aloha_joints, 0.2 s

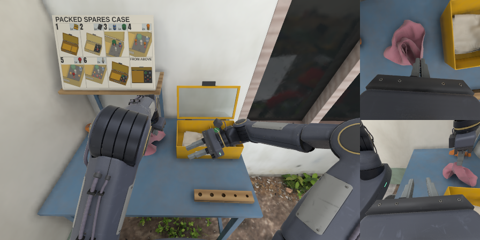R joints 19 33 22 103 38 62 -119, 429 -41 196, -14 90 -42, 99 16 0, 33. L joints -44 50 -52 81 21 51 -21, 587 124 145, 25 0 -97, -28 -96 -7, 2. Torso joints 475. Base. Head 0 41. Camera 57 -1 696, 75 0 -66, 0 -100 0
[-0.774, 0.875, -0.907, 1.417, 0.359, 0.886, -0.373, 0.02, 0.329, 0.571, 0.386, 1.796, 0.665, 1.082, -2.080, 0.30, 0.475, 0.000, 0.000, 0.000, 0.001, 0.722]

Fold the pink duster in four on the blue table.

[-0.811, 0.801, -0.906, 1.425, 0.290, 0.956, -0.454, 0.01, 0.328, 0.571, 0.386, 1.797, 0.665, 1.081, -2.080, 0.30, 0.475, 0.000, 0.000, 0.000, 0.001, 0.722]
